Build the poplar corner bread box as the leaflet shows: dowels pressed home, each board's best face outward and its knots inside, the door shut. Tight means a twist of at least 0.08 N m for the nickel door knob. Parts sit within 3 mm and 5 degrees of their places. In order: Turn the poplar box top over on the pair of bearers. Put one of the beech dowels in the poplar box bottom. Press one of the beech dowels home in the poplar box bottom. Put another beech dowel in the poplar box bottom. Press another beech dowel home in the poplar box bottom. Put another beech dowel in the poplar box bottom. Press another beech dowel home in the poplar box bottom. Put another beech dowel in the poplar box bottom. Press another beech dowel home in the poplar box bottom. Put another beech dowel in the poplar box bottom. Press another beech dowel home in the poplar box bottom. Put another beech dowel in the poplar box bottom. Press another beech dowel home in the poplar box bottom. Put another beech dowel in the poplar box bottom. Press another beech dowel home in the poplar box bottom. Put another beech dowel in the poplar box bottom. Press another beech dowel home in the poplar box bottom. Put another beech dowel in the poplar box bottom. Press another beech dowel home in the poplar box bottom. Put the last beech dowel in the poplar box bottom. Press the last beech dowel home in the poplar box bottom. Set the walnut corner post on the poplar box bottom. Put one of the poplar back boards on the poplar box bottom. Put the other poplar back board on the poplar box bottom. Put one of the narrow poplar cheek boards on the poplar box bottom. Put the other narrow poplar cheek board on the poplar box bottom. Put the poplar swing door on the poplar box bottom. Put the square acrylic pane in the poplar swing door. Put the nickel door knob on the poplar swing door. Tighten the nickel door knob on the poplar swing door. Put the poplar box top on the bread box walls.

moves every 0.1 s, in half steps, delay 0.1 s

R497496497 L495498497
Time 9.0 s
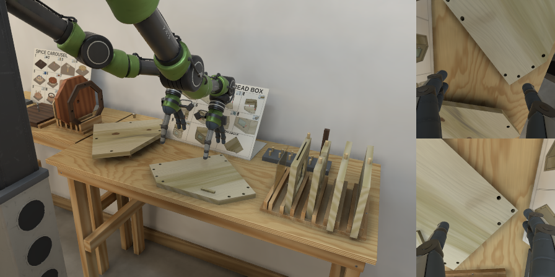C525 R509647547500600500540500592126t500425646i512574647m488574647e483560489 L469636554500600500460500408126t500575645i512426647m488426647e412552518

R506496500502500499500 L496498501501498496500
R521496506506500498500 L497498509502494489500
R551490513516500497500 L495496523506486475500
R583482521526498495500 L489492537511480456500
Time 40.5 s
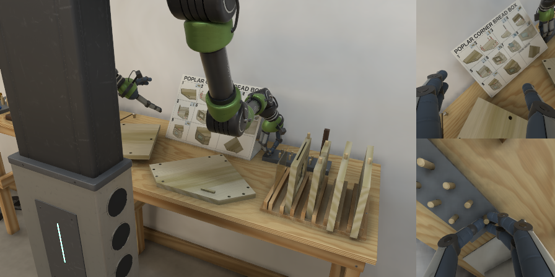C525 R566658567500600500411500455001t500490646i512511647m488507647e516590480 L447607580566540564539554426126t500575645i512426647m488426647e398600475

Rm500498498
Rt500505498i500493498m500497499
hold
hold
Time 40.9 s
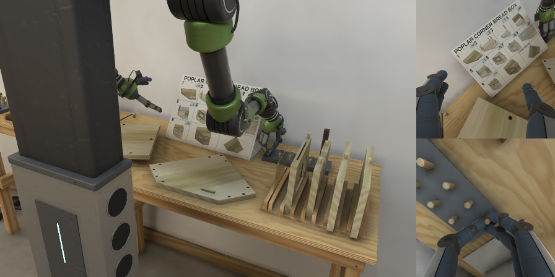C525 R566658567500600500411500455000t500492645i512511647m488504645e516590480 L447607580566540564539554426126t500575645i512426647m488426647e398600475

R499494498
R500490500
R499480498
R497470499
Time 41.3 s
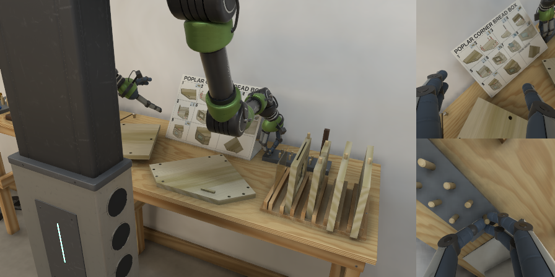C525 R566657567500600500411500455000t500492645i512511647m488504645e516590480 L447607580566540564539554426126t500575645i512426647m488426647e398600475

R489458493500498500500
R476452485499494498500
R447458467499486498500
R416472450497478499500
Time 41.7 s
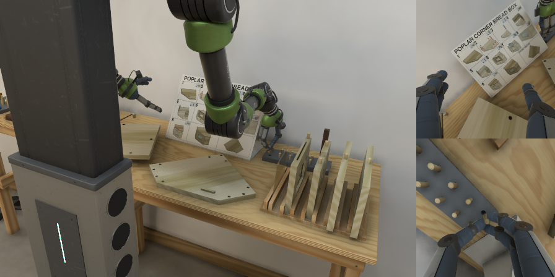C525 R564651566500600500411500454000t500492645i512511647m488504645e515591478 L447607580566540564539554426126t500575645i512426647m488426647e398600475

R388484436497470499500
R370494428497464499500
R363498424499462498500
R360500423499460498500
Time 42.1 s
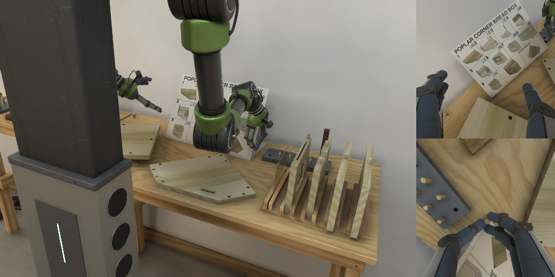C525 R547649557502600499420501440000t500492645i512511647m488504645e507596466 L447607580566540564539554426126t500575645i512426647m488426647e398600475

R359500421497460499500
R359500421498460501500
R359500421498460501500
R359500421499460503500
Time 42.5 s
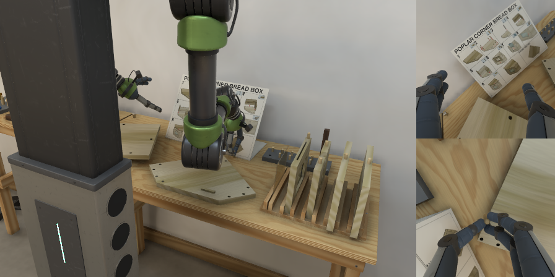C525 R525649545503600499435501424000t500492645i512511647m488504645e500600449 L447607580566540564539554426126t500575645i512426647m488426647e398600475

R359500421499460503500
R361500420499458503500t500504499i500492497
R361500420499458503500
R361500420499458503500
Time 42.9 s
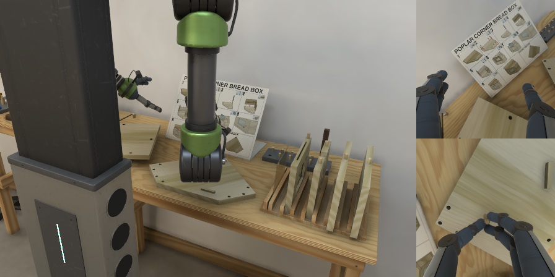C525 R503649533503600499453501412000t500491645i512511647m488504645e499600434 L447607580566540564539554426126t500575645i512426647m488426647e398600475

R359500421499458504500
R361500420499456504500
R364502421499458504500
R373504424499460504500
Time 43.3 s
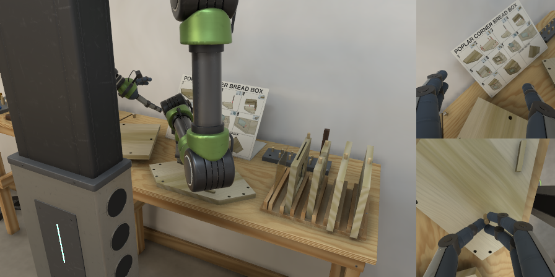C525 R481649521502600500475500403000t500491646i512511647m488503645e504599424 L447607580566540564539554426126t500575645i512426647m488426647e398600475

R397512438499468504500
R423518454499476504500
R453524474499486504500
R477522487
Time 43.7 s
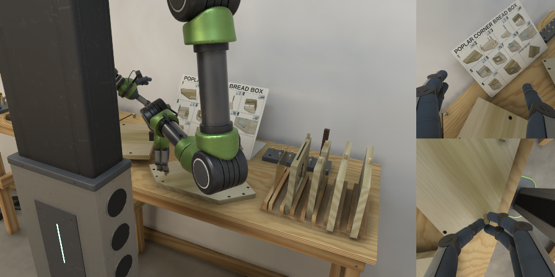C525 R465650512501600500492500400000t500491646i512511647m488503645e510598422 L447607580566540564539554426126t500575645i512426647m488426647e398600475

R490516495
hold
hold
hold
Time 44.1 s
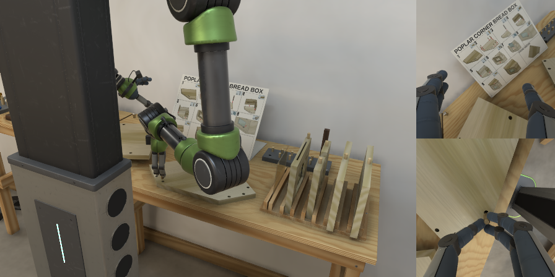C525 R463653511500600500494500400000t500491646i512511647m488503645e510598422 L447607580566540564539554426126t500575645i512426647m488426647e398600475

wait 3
R501500497
R501502497
R503508497
R503512495
R503518497
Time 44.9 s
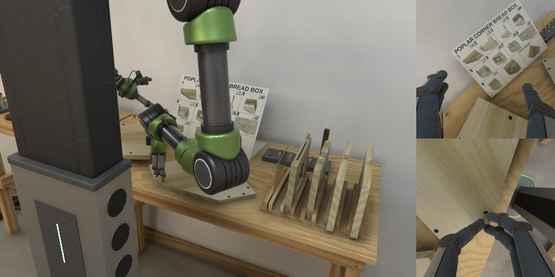C525 R463654511500600500493500400000t500491646i512511647m488503645e510598422 L447607580566540564539554426126t500575645i512426647m488426647e398600475

R501520497
R499520498
R499518498t500503499i500494498
Rt500501500i500498499
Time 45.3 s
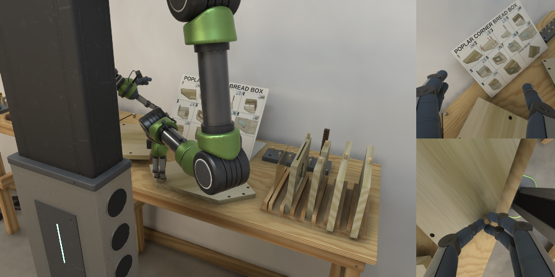C525 R464657511500600500493500400000t500491646i512511647m488503645e511598421 L447607580566540564539554426126t500575645i512426647m488426647e398600475

Rt500499500i500501500m500501500
Rt500498500i500502500m500503500
Rt500497500i500503500m500504500
Rt500496500i500504500m500505501
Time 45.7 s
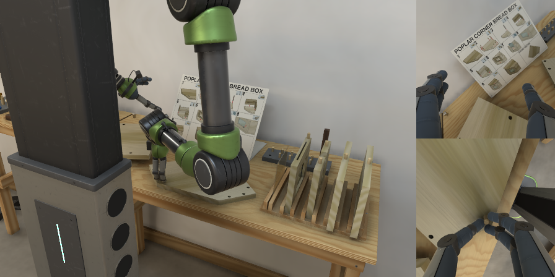C525 R463658511500600500493500400002t500489646i512512647m488505645e510598422 L447607580566540564539554426126t500575645i512426647m488426647e398600475

Rt500493500i500507500m500510501
Ri500503500m500509501
Rm500507501
hold
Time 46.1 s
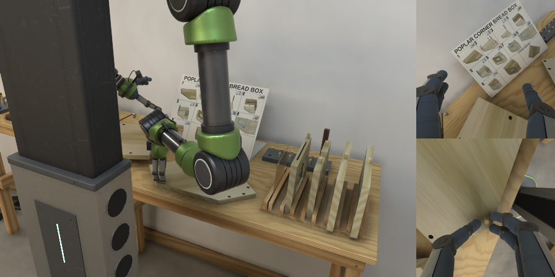C525 R463658511500600500494500400015t500483646i512518647m488514646e511598422 L447607580566540564539554426126t500575645i512426647m488426647e398600475

R499496498i500500499m500502500
R499484498
R499470498
R500464494
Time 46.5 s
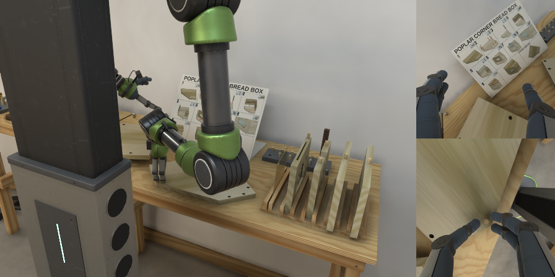C525 R463657511500600500493500400017t500482646i512517646m488516646e511598422 L447607580566540564539554426126t500575645i512426647m488426647e398600475

R502466487
R505478477
R505490471
R504506473
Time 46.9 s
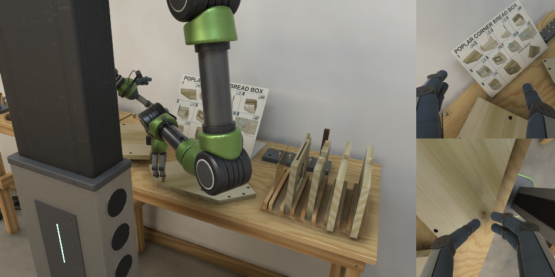C525 R464652509500600500494500400018t500482646i512517646m488517646e512598421 L447607580566540564539554426126t500575645i512426647m488426647e398600475

R502516482
R501526489
R500532494
R499532496t500500499
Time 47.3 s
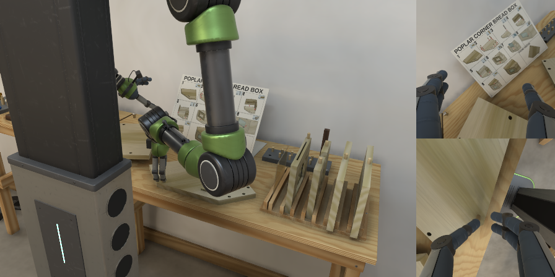C525 R464655506500600501494501400017t500482646i512517646m488517646e514597419 L447607580566540564539554426126t500575645i512426647m488426647e398600475

R500536494
R502536493
R501528491t500498502
R501508489t500497503
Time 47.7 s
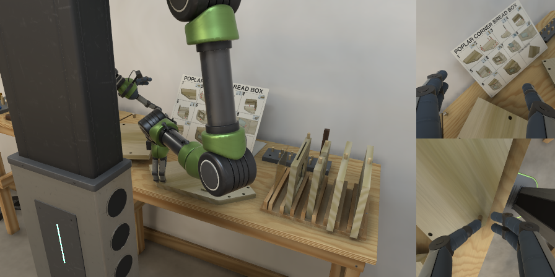C525 R464656507500600503493503400015t500484643i512517646m488517646e514597419 L447607580566540564539554426126t500575645i512426647m488426647e398600475

R502486489t500496504
R501468491
R500456494t500498503
R499458498t500500501
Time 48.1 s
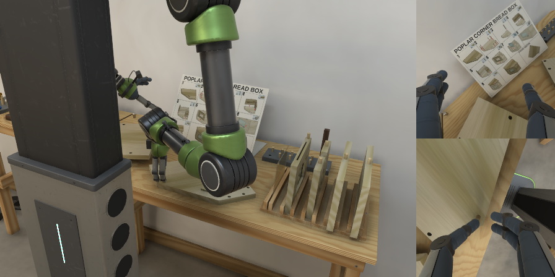C525 R464653506500600501493501400019t500480646i512517646m488517646e514597418 L447607580566540564539554426126t500575645i512426647m488426647e398600475

Rt500501499
hold
hold
Rt500501499
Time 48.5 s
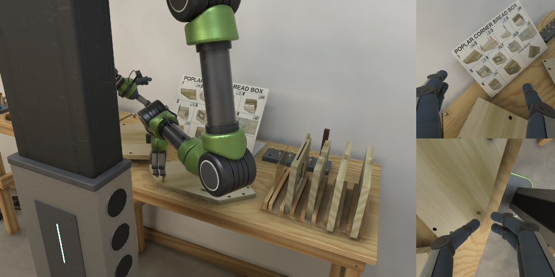C525 R464649506500600500494500400018t500481646i512517646m488517646e514597418 L447607580566540564539554426126t500575645i512426647m488426647e398600475

hold
R502500499
R513500506499502498500
R529500518499508498500
R559500537499516496500
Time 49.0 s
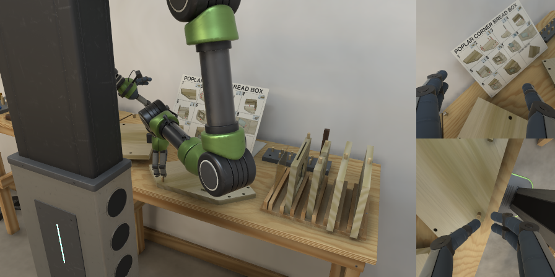C525 R465649506500600500493500400017t500482645i512517646m488517646e513597418 L447607580566540564539554426126t500575645i512426647m488426647e398600475

R588500555499522496500
R612500570498528494500
R625498578498532494500
R632498580501532496500
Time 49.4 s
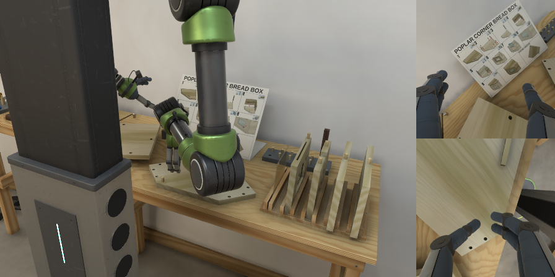C525 R479649515502600498481499402017t500482645i512517646m488517646e508598418 L447607580566540564539554426126t500575645i512426647m488426647e398600475

R637498581501532496500
R639498580501532496500
R641498579503532495500
R641496579503532497500
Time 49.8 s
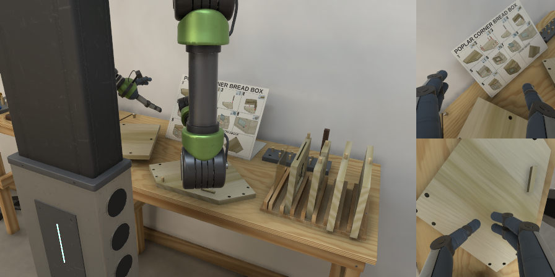C525 R503649529503600497462499407017t500482645i512517646m488517646e499600429 L447607580566540564539554426126t500575645i512426647m488426647e398600475

R641496579503532497500
R641496579501530497500
R641496579501530497500
R641496579502530499500
